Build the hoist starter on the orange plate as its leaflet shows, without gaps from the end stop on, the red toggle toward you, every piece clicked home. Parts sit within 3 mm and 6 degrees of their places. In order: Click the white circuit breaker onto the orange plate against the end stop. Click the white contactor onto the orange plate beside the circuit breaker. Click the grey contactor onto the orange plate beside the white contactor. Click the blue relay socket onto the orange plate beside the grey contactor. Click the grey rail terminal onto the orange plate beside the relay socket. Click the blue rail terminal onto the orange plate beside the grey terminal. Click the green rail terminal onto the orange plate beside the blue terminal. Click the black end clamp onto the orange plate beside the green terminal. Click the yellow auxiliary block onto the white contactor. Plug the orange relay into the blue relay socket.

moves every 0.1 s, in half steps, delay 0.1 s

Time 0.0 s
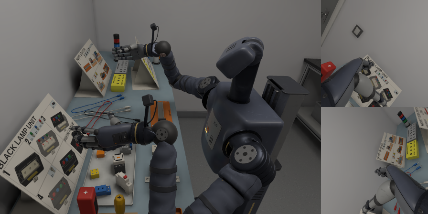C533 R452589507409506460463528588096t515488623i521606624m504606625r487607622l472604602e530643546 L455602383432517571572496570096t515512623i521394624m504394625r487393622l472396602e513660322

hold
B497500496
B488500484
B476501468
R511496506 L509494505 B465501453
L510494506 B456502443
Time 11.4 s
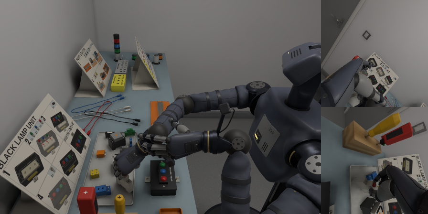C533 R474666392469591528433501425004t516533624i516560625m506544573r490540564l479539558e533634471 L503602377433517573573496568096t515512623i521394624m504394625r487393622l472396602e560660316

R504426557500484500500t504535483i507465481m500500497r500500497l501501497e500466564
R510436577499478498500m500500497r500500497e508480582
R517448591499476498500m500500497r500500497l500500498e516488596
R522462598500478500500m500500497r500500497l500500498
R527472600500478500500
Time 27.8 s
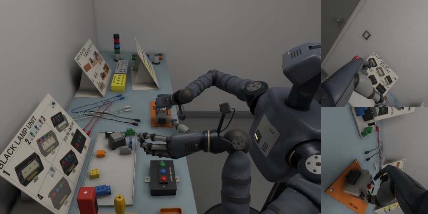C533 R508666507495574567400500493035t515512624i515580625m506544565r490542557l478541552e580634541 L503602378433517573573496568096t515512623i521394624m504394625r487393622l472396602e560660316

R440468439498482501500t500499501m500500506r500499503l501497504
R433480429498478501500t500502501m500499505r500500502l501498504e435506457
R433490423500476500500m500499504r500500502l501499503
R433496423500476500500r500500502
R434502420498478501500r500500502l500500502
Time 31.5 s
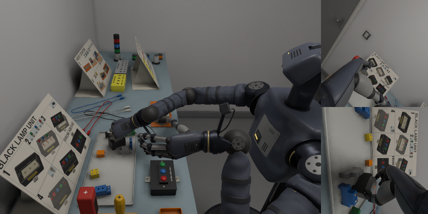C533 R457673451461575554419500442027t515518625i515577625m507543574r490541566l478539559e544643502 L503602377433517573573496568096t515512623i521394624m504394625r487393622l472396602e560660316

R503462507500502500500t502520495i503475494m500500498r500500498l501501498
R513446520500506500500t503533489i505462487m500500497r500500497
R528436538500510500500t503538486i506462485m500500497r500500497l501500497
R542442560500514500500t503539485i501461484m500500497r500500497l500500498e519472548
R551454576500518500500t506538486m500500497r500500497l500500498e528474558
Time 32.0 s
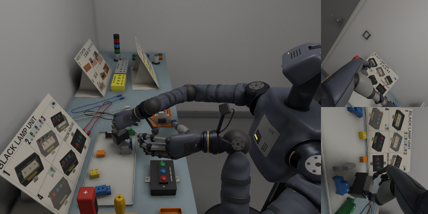C533 R462660457464575556416500446023t513521624i518573625m507543571r490541562l479539556e546637509 L503602377433517573573496568096t515512623i521394624m504394625r487393622l472396602e560660316

R555468583499518498500m500500497r500500497l500501498
R555476585499518498500m500500497r500500497l501501498
R558480586502518499500
R561482587502518499500m500500497r500501497l500501498
R559482588500518500500
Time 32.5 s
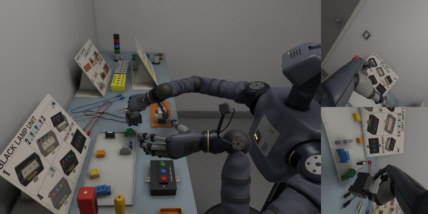C533 R476653478473575560409500459023t515520624i518573625m507544566r490541559l479540554e556635523 L503602377433517573573496568096t515512623i521394624m504394625r487393622l472396602e560660316

R558480586500518500500
R560480585501518497500t506538485m500501498r499501499l500501499
R560480585501518497500
R559482583500520500500e571472547
R558486581500520500500
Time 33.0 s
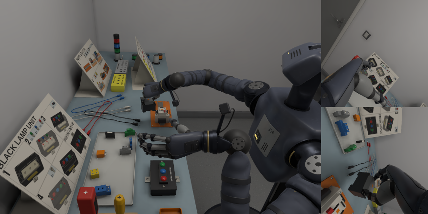C533 R494648505485575564403500477023t517521624i518573625m507545563r490542556l478542551e578628540 L503602378433517573573496568096t515512623i521394624m504394625r487393622l472396602e560660316

R552496571499518498500
R545512557499516498500
R536536536502514499500
R528558523502510499500
R517568510500506500500
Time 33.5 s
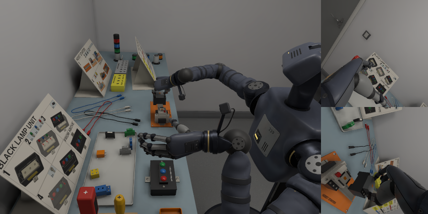C533 R508653520495575566400500492024t518521624i518573625m507545563r490542556l478542551e592625547 L503602378433517573573496568096t515512623i521394624m504394625r487393622l472396602e560660316

R512566501500504500500
R510568493t507536487r500501499
R507558490498500495500
R504540480t510533488
L501500493
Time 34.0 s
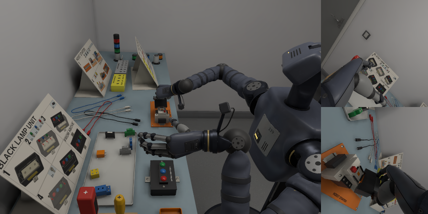C533 R509664525496574567400497497020t506527622i514579625m507545563r490543556l478542551e595626547 L503602378433517573573496568096t515512623i521394624m504394625r487393622l472396602e560660316

hold
hold
R503500492496500495500
R501478508493508499500
R500474520489516500500
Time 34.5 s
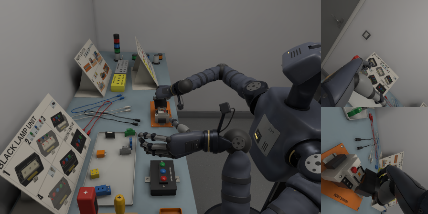C533 R509663525498576564400498499020t508526623i516579626m507545563r490543556l478542551e595625547 L503602378433517572573496568096t515512623i521394624m504394625r487393622l472396602e560660315

R500478535483520501500
R499490553478524501500t506534487i502458485 L502498504
R500500564477526502500
R498506569475526502500 L500500500
R500510574474526505500
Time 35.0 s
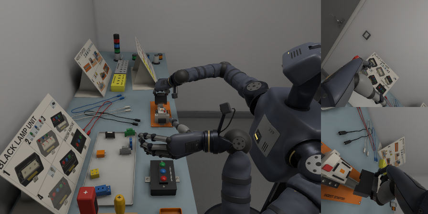C533 R509661537509587548402499521021t509525623i521577626m507545563r490543556l478542551e600622548 L503602378433517572573496568096t515512623i521394624m504394625r487393622l472396602e560660316

R502514578475528509500t509535486
R503516580478528510500
R503518580478528510500
R502518578476528511500t511534486i499459484
R503518575477528512500
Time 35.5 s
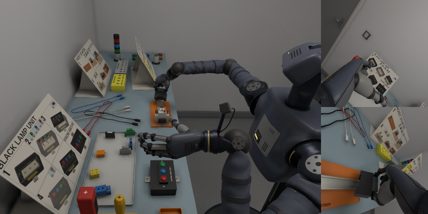C533 R510667558512596523412499547020t507525623i521576626m507545563r490543556l478542551e606618549 L503602378433517573573496568096t515512623i521394624m504394625r487393622l472396602e560660316

R503520571480526513500
R504518564480526513500
R505516555482526514500
R504514542484524514500
R504514529488518512500
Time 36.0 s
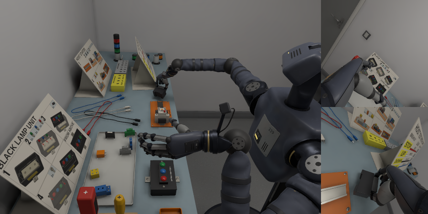C533 R510673576503600502427501568021t509524623i518576626m507545563r490543556l478542551e608617550 L503602378433517573573496568096t515512623i521394624m504394625r487393622l472396602e560660316

R504514518491514510500
R502512510494510507500t510536486i502460485
R500506504
hold
hold
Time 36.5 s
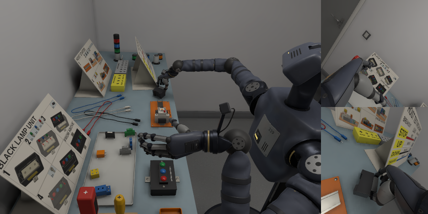C533 R510676579496600496433501575022t511524623i518576626m507545563r490543556l478542551e608617550 L503602378433517573573496568096t515512623i521394624m504394625r487393622l472396602e560660316

hold
R502488499497500503500
R502484504493500508500
R503490507488500512500
R502502510483500516500
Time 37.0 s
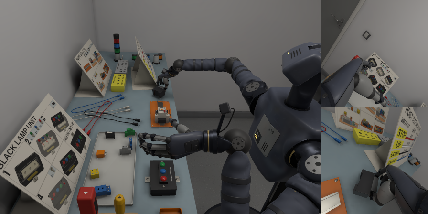C533 R510674580492599492433501575022t511524623i518576626m507545563r490543556l478542551e610616550 L503602378433517573573496568096t515512623i521394624m504394625r487393622l472396602e560660316

R502502510483502516500
R502496510485502515500
R502502504490500513500t507536485
R501510502493500510500
hold
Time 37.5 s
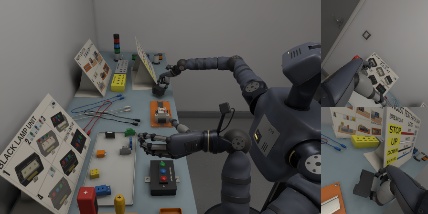C533 R510676581479596480434501575022t510524623i518576626m507545563r490543556l478542551e613614550 L503602378433517573573496568096t515512623i521394624m504394625r487393622l472396602e560660316

hold
hold
hold
R502498499
hold
R502504499498502501500
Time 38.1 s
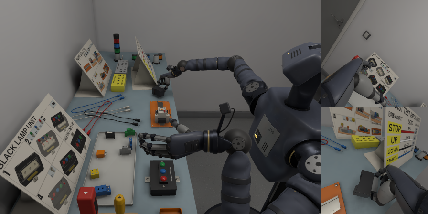C533 R510677581478595479434501575021t509524623i518576626m507545563r490543556l478542551e613614550 L503602378433517573573496568096t515512623i521394624m504394625r487393622l472396602e560660316

R501508497498504501500
R501514497
R501516497498502501500
R502512499
R500506500500502500500
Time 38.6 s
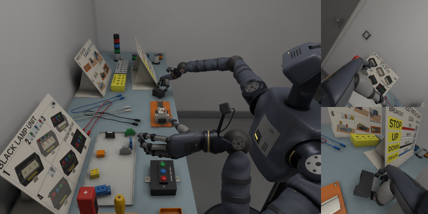C533 R510680581477595478436502576021t509524623i518576626m507545563r490543556l478542551e612614550 L503602378433517573573496568096t515512623i521394624m504394625r487393622l472396602e560660316

hold
hold
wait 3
R501502497t505519495i500478495
Rt500499500i500499500
Rt500498500i500501500
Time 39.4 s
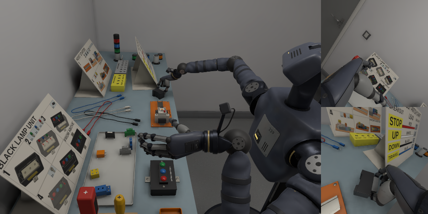C533 R510681581477595478436502577023t509523623i518578626m507545563r490543556l478542551e612615550 L503602378433517573573496568096t515512623i521394624m504394625r487393622l472396602e560660316

R500502500t500497500i500502500
R500502500t500497500i500503500
Rt502488500i500507500m500499503r500499502l500499501
Rt504488501i498509500m500499506r501497503l501498505
Rt506490501i498506499m500500506r500498506l500499503
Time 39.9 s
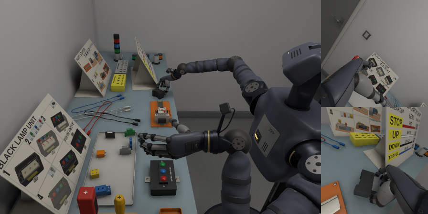C533 R510681581477595478436502577037t510513623i518586626m507544566r490541558l478541553e612615550 L503602378433517573573496568096t515512623i521394624m504394625r487393622l472396602e560660316

Rt507495501i498500499m500500506r500499504l501498503
Rt506498501i499496500m500500505l501498503
R500498500i499496500m500500504r500500502
Rt500502500r500500502l500500502
R500498500498498501500r500500502l500500502
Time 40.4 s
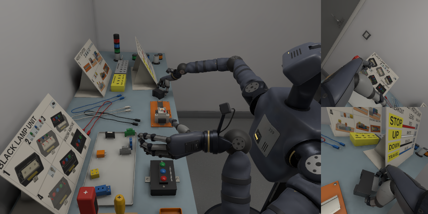C533 R510681581477595478436502577041t517508624i515584625m507544574r490540563l479539558e612615550 L503602378433517573573496568096t515512623i521394624m504394625r487393622l472396602e560660316

R501500502495498504500t498503500r500500502
R503502503491496510500r500500502
R504502505488494516500t499503500r500500502
R505504506483494521500t499503500
R503504507481494522500t499503500
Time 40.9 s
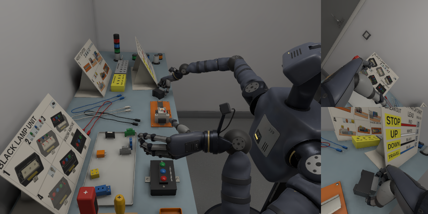C533 R511681581468589468432502574039t515509624i515584625m507544574r490540566l479539559e614614550 L503602377433517573573496568096t515512623i521394624m504394625r487393622l472396602e560660316

R503504507479492522500
R502504505479492522500
R502502505484494518500
R502500504488496512500t501499500
R501500502493498508500
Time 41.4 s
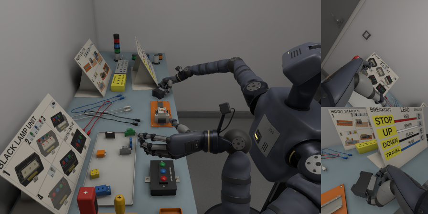C533 R511682583455576452428501569037t515512624i515584625m507544574r490540566l479539559e613617550 L503602378433517573573496568096t515512623i521394624m504394625r487393622l472396602e560660316

R500500500494498507500
R501500502494498507500
R503502501494498505500
R500500500495498504500
R501500502496498506500
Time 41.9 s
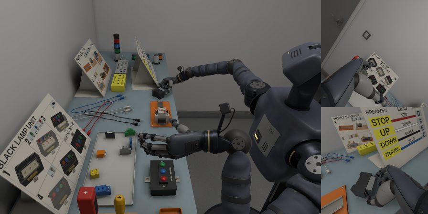C533 R511682583452571448427500568038t515511624i515584625m507544574r490540566l479539559e613620550 L503602378433517573573496568096t515512623i521394624m504394625r487393622l472396602e560660316

R502500504494498507500
R501500502494498505500
R499502498495498504500e501526497
R499502498497498503500e502518499
hold
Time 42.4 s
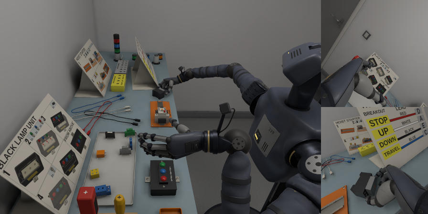C533 R511682583450566444425500567038t515511624i515584625m507544574r490540566l479539559e614625550 L503602378433517573573496568096t515512623i521394624m504394625r487393622l472396602e560660316

hold
hold
R498500501499502498500t500504500i500495500
hold
Rt500504500i500495500
Rt500504500i500495500
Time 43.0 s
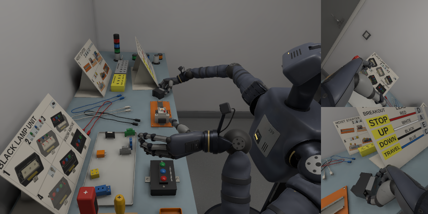C533 R511682583450566444426501567033t515514624i515579625m507544574r490540566l479539559e613625550 L503602377433517573573496568096t515512623i521394624m504394625r487393622l472396602e560660316

Ri500495500
Rt500504500i500495500
Rt500504500i500501500
R499496498t499500500i500499500
R498488496504498498500t501515497i502484497m500500499r500500499l500501499
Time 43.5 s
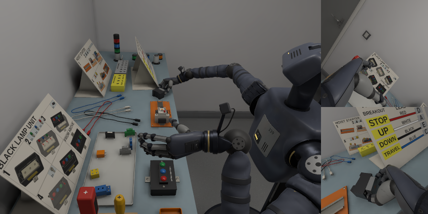C533 R511682583450566444426501567027t515517625i515576625m507544574r490540566l479539559e614625550 L503602378433517573573496568096t515512623i521394624m504394625r487393622l472396602e560660316

R496480495508494494500t503531491i504468490m500500497r500500497l501501498
R492476493513490490500t505543484i506459483l501500497
R490472487518486486500t505541484m500500497r500500497l501500497
R489470481523484483500t505542483i507458482m500500497r500500497
R488470473525482482500m500500497r500500497l500500498
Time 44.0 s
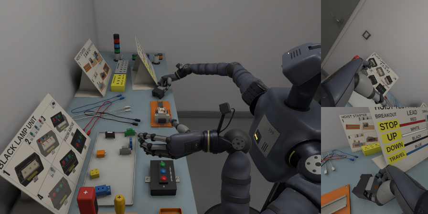C533 R509676580464579450419500559023t514521624i515574625m507544569r490540562l479539555e613623550 L503602378433517573573496568096t515512623i521394624m504394625r487393622l472396602e560660316

R487468466527480481500m500500497r500500497l500500498
R489468461528478483500
R491468456527478486500m500500497r500501497l500501498
R493468450529480487500
R494466443529480487500m500500497
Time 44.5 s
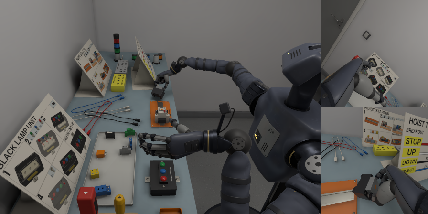C533 R507670571484593466410500544023t514521624i515574625m507544565r490541558l479540553e612622550 L503602378433517573573496568096t515512623i521394624m504394625r487393622l472396602e560660316

R496468438529480487500m500501498r499501499l500501499
R497470434530482489500
R498472433533484490500
R499474430533484490500r500501499l500501499
R500480428533484492500
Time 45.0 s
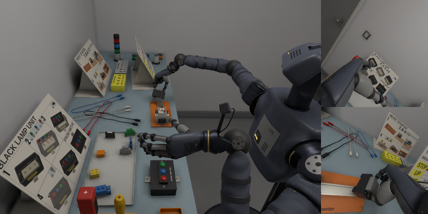C533 R507661553500600497404500527023t515521624i515574625m507545563r490542557l478541551e610620550 L503602378433517573573496568096t515512623i521394624m504394625r487393622l472396602e560660316

R502488427533486492500
R503494429533486492500
R504500430532486494500
R505506432533486496500
R505512437533484496500
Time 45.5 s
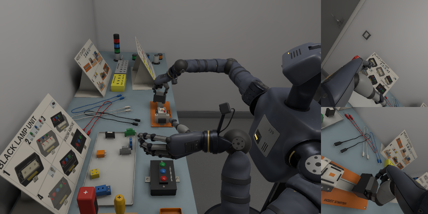C533 R507661535504595530401500513023t515521624i515574625m507545563r490542556l478542551e604618549 L503602378433517573573496568096t515512623i521394624m504394625r487393622l472396602e560660316

R505516443533484496500
R507516451533486496500
R505516458531486497500e465488491
R506514469528486499500e470490492
R505512478524488500500e477492493
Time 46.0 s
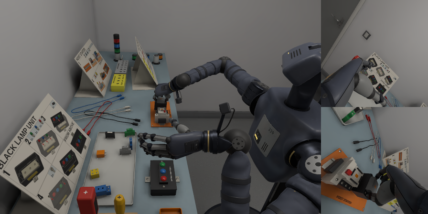C533 R508665523500581558400501499023t516521624i515574625m507545563r490542556l478542551e595615547 L503602378433517573573496568096t515512623i521394624m504394625r487393622l472396602e560660316

R504514485518492501500
R502512490512494501500
R503508497
R502502499
hold
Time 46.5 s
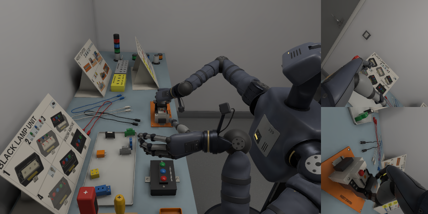C533 R509667521497575566400500494023t516521624i515574625m507545563r490542556l478542551e592615547 L503602378433517573573496568096t515512623i521394624m504394625r487393622l472396602e560660316

hold
R501502497
R502506495497498499500t503541484i507457481r500501500
R503510492497498497500
R505512491497498497500
R504514494497498497500
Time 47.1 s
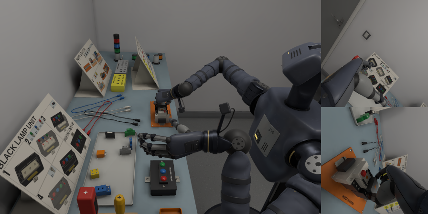C533 R509669520497577564400501494023t516521624i515574625m507545563r490543556l478542551e592615547 L503602378433517573573496568096t515512623i521394624m504394625r487393622l472396602e560660316

R503514497
R502514499
R502516499
R502520499
R501526502
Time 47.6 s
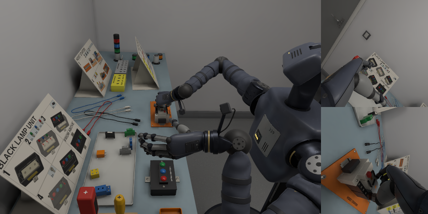C533 R510672519496577564400501493023t513521624i514574625m507545563r490543556l478542551e591616546 L504602377433517573573496568096t515512623i521394624m504394625r487393622l472396602e560660316

R501530502
R502534504
R502534504
R501532502497498493500
R499524503 L491502504
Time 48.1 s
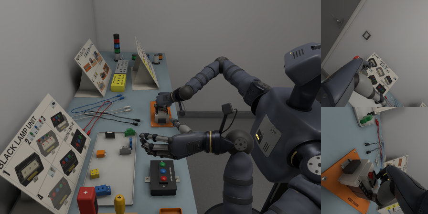C533 R510673519495577564400499494023t512521624i514574625m507545563r490543556l478542551e591616546 L504601377433516573573496568096t515512623i521394624m504394625r487393622l472396602e560660316

R501514502
R501504502
R501496502
R501496502
hold
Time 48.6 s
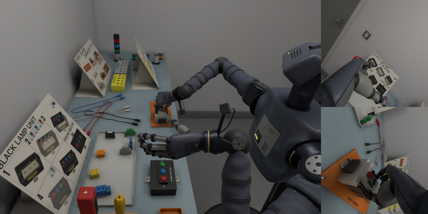C533 R510672519497578563400502493023t515521624i515574625m507545563r490543556l478542551e592616547 L503602377433517573573496568096t515512623i521394624m504394625r487393622l472396602e560660316

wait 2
Rt501522494i503477494
R500500500t499500500i500499500
R500498500t500499500i500502500
R499494498t500498500i500503500
R497482493498500501500t500497500i500503500
